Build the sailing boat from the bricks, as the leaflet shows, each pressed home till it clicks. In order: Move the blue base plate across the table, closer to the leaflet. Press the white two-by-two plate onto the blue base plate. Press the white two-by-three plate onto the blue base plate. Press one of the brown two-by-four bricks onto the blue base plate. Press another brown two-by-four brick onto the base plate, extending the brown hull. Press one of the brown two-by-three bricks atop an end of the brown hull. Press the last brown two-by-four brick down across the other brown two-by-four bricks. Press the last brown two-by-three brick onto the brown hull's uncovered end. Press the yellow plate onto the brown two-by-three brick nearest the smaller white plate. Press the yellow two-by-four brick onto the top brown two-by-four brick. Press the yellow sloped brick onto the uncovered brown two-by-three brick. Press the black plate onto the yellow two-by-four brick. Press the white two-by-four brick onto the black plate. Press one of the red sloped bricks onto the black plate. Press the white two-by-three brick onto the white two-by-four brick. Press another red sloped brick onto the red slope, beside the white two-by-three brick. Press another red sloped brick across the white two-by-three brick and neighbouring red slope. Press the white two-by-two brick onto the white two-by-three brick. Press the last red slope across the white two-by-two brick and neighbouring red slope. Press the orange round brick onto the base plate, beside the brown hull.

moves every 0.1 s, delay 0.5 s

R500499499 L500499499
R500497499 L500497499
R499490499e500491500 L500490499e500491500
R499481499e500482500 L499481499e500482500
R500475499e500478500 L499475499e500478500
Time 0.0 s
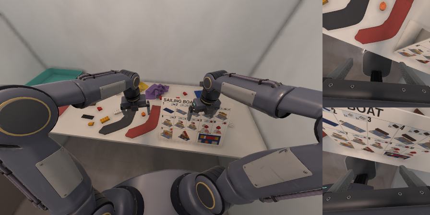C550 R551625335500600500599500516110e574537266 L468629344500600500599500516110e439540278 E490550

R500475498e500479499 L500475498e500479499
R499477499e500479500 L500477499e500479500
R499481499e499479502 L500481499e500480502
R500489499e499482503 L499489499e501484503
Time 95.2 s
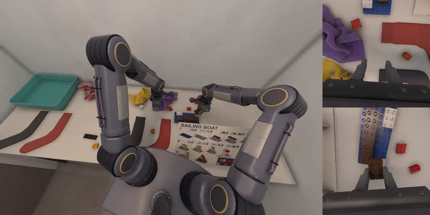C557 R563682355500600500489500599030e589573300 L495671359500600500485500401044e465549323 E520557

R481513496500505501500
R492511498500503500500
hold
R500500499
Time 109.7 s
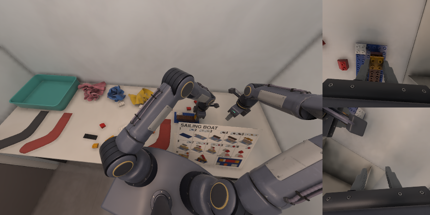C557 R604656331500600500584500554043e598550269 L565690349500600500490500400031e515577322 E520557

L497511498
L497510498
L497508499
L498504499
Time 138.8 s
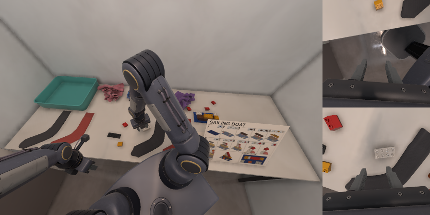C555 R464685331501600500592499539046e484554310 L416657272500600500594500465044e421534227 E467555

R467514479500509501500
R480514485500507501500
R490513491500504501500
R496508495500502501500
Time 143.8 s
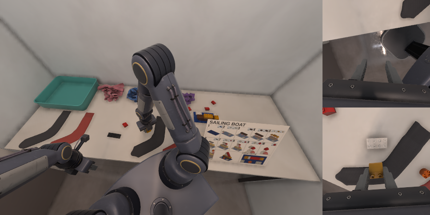C555 R485682332500600499583500555030e500548318 L416657272500600500594500465044e421534227 E467555

R551498517501487500500
R550498517500487499500
R550498517500486499500
R550499517500486500500
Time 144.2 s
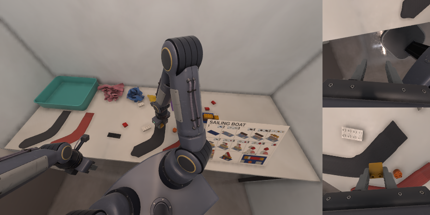C555 R506680339500600499570501571030e519546324 L416657272500600500594500465044e421534227 E467555

R551500517500487500500
R551501517500487500500
R550502517501486500500
R551503517501486500500
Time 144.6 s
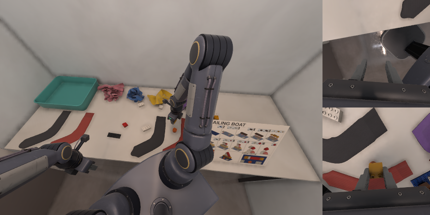C555 R528680347500600499554501584030e539546326 L415657272500600500594500465044e420534227 E467555

R549505516500487499500
R546508515500487499500
R540511513501488500500
R530512509501491500500
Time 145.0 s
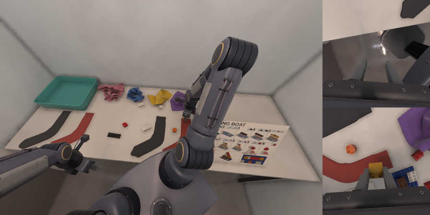C555 R550680355500600500535501594030e555550324 L415657272500600500594500465044e420534227 E467555

R519513505500494500500
R509511502500496500500
hold
hold
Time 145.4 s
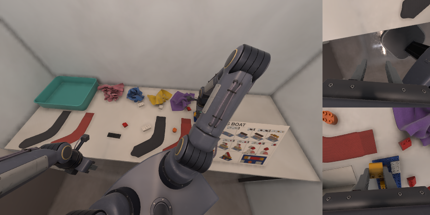C555 R570684362500600500517501599030e566556325 L415657272500600500594500465044e420534227 E467555

hold
hold
R500499499
hold
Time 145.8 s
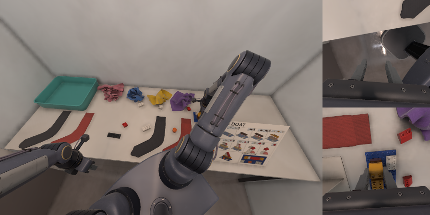C555 R575689363500600499511501599030e570560328 L415657272500600500594500465044e420534227 E467555

R499499498
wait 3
R500502499500500499500
R500505500
R500505500
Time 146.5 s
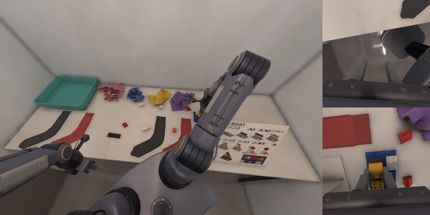C555 R575688363500600500511501599030e570560328 L415657272500600500594500465044e420534227 E467555

R501503499
R500502497
R499503496
R499508496
R499512497
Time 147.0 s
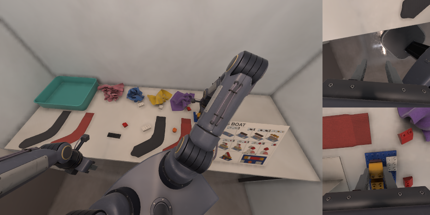C555 R575690364501600499511501599030e570561329 L415657272500600500594500465044e420534227 E467555

hold
hold
R500507497
R500503498
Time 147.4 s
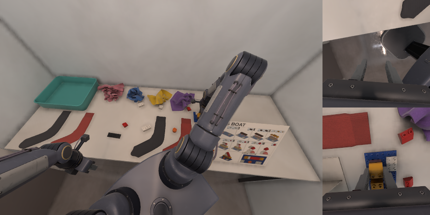C555 R575691364501600500511500599031e570562330 L415657272500600500594500465044e420534228 E467555

hold
R500502498
hold
hold
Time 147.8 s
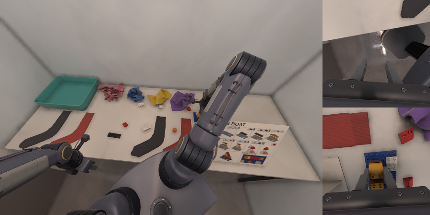C555 R575691364501600500511500599030e570562330 L415657272500600500594500465044e420534228 E467555

R500499498
R500496498
R500496498501500500500
R500499499
R500501499
R500502499
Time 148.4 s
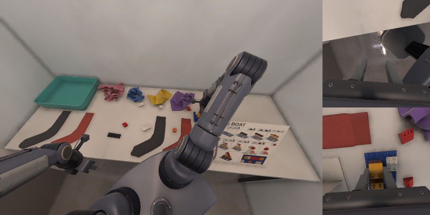C555 R575691363501600499511500599030e570562329 L415657272500600500594500465044e420534227 E467555

R499503498
R499503497
R499507497
R499511497
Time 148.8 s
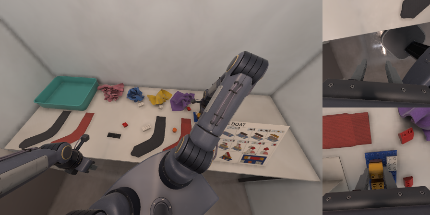C555 R575690363501600500511500599030e570561329 L415657272500600500594500465044e420534227 E467555

R499510497499500500500
R499508498
R500504498
R500500499
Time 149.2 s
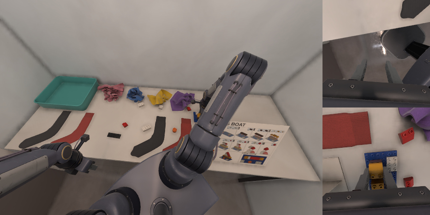C555 R575692363501600501511499599030e570562330 L415657272500600500594500465044e420534228 E467555

hold
hold
hold
R500499498500500500515
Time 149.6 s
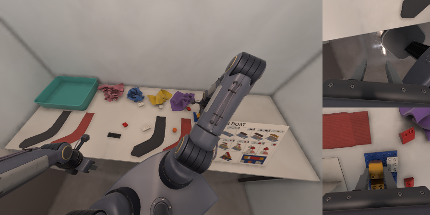C555 R575692364501600501511499599030e570562330 L415657272500600500594500465044e420534228 E467555

hold
hold
hold
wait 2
R499498499
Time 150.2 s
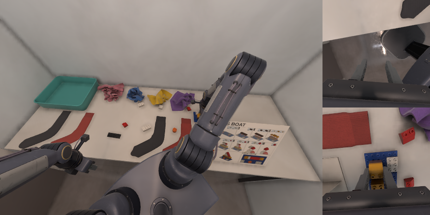C555 R575692363501600500510500599030e570562330 L415657272500600500594500465044e420534227 E467555

R499489499
R498480499
R488476497
R476477493
R463481491500501500500
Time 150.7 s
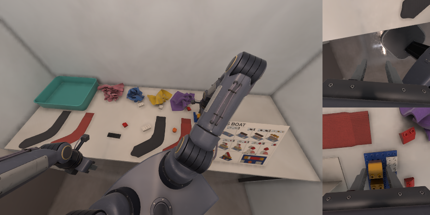C555 R575692363501600500511500599045e570562330 L415657272500600500594500465044e420534227 E467555

R453487489
R450492488
R450494488
R449496488
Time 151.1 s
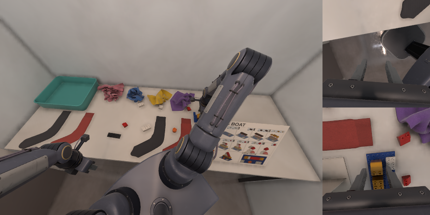C555 R570683362501600500511500599045e566555325 L415657272500600500594500465044e420534227 E467555

R448497488
R448498487499501501500
R450499488
R449500488500501500500
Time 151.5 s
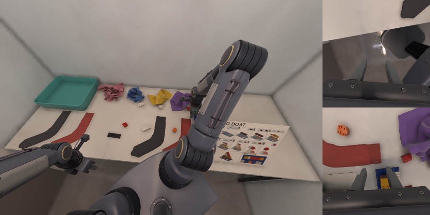C555 R549679358501600500511500599045e556549324 L415657272500600500594500465044e420534227 E467555

R449500488
R449501487
R449501488
R448501488500501501500
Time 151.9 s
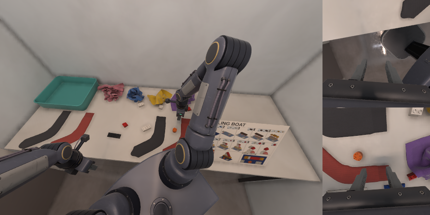C555 R526678353501600499512500599045e544548326 L415657272500600500594500465044e420534227 E467555

R449502488
R449503488
R449503488
R450503489
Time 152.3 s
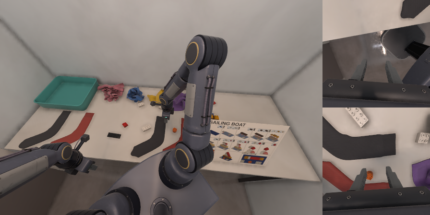C555 R504678348501600500513500599045e529548328 L415657272500600500594500465044e420534227 E467555

R450503488500501501500
R449504488
R450504488
R451505489
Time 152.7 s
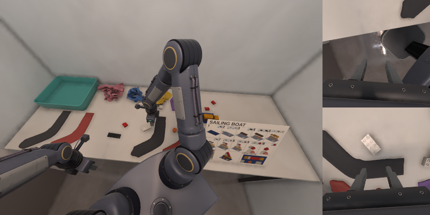C555 R481680343501600500514500599045e512551328 L416657272500600500594500465044e421534227 E467555

R450506489
R450507488500501500500
R451508488
R451509489
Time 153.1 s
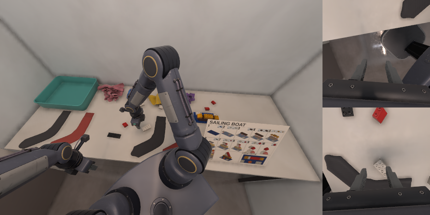C555 R459682338501600500515500599045e497556326 L416657272500600500594500465044e421534227 E467555

R453511490
R457514490500500501500
R465515491
R478515495
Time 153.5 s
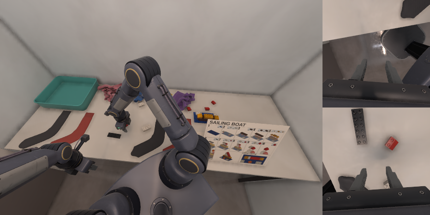C555 R437685333501600500516500599045e483564323 L416657272500600500594500465044e421534227 E467555

R487514497
R496508499501501501500
hold
hold
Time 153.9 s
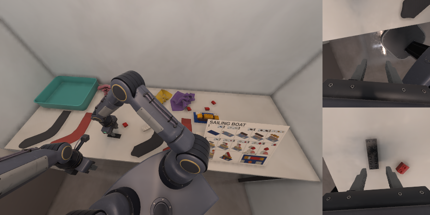C555 R418691329501600499516501599045e471575320 L416657272500600500594500465044e421534227 E467555

R501499500
R501501500
R502511500
R502520501
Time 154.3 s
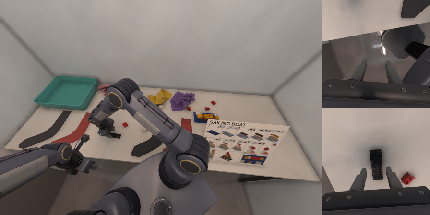C555 R415695329500600500517500599045e468579319 L416657272500600500594500465044e421534227 E467555

R502521500
R501515500
R501508500
hold
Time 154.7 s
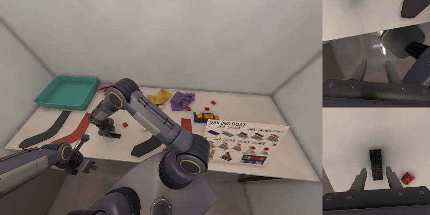C555 R415697329500600500517500599045e467581319 L416657272500600500594500465044e421534227 E467555

hold
hold
hold
hold
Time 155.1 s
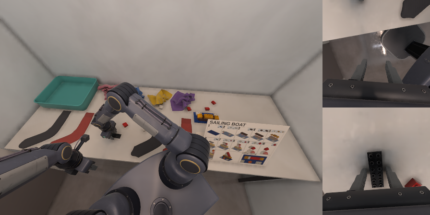C555 R415704329500600500517500599045e465586320 L416657272500600500594500465044e421534227 E467555

R502499500
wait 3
R501499500500500500460
R501499500500500500460
R501499499500500500460
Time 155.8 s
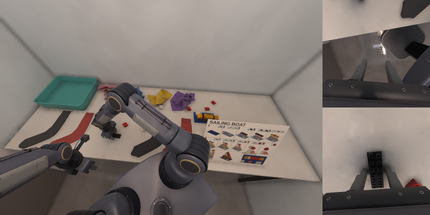C555 R415704329500600500517500599045e465585320 L416657272500600500594500465044e421534227 E467555

R501499499500500500461
hold
hold
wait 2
R501495500
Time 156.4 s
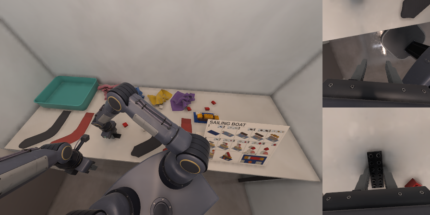C555 R415704329500600500517500599031e465585320 L416657272500600500594500465044e421534227 E467555

R501487500
R507479500
R519475502
R532476506500499500500
R543480508
R549483509
R552486510
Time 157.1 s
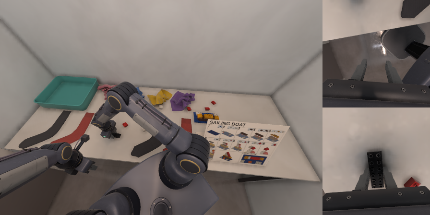C555 R416700329500600500517500599031e467581320 L416657272500600500594500465044e421534227 E467555

R552489509
R553490509500499500500
R553490510
R553491509
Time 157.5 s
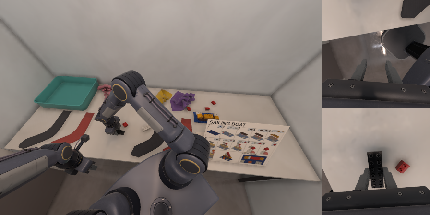C555 R430691332500600500516500599031e479568323 L416657272500600500594500465044e421534227 E467555

R552492509
R552493509500499499500
R553493510
R553493510
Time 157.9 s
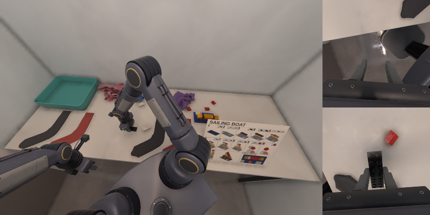C555 R453686336500600500515500599031e493558326 L416657272500600500594500465044e421534227 E467555

R552494509
R552495509
R553495509500499500500
R553495510
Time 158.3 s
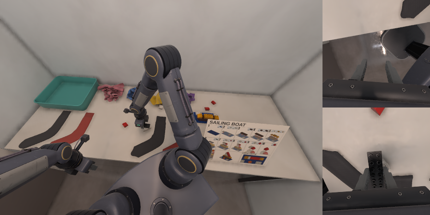C555 R475683340500600500514500599031e508552328 L416657272500600500594500465044e421534227 E467555

R553495509
R553496509
R553496509
R552496510500499499500
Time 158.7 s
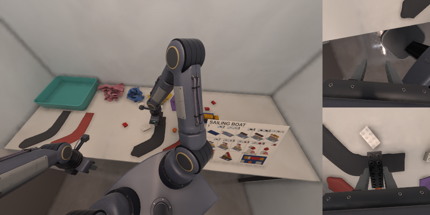C555 R498680345500600500514500599031e525549329 L416657272500600500594500465044e421534227 E467555

R552497510
R551497509
R552498509
R552498509500499500500
